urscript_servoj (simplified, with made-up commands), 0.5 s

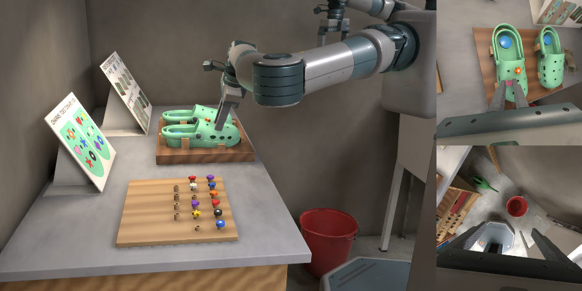R joints 99 33 -78 115 -76 102 -96, 507 -124 248, 0 0 -100, 0 -100 0, 128. L joints 109 102 -110 134 -108 69 -86, 436 503 113, 45 -2 -89, 76 -52 39, 20. Torso joints 651. Base. Camera -582 1276 501, 75 -57 -34, -60 -80 0
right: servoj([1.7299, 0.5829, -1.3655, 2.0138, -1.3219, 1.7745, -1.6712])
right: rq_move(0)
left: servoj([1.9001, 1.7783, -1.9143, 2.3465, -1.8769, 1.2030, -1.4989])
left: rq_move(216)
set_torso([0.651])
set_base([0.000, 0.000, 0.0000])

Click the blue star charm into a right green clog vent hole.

right: servoj([1.7290, 0.5829, -1.3661, 2.0136, -1.3226, 1.7741, -1.6716])
left: servoj([1.9007, 1.7801, -1.9127, 2.3470, -1.8736, 1.2051, -1.5008])
left: rq_move(196)
set_base([0.000, 0.000, 0.0007])
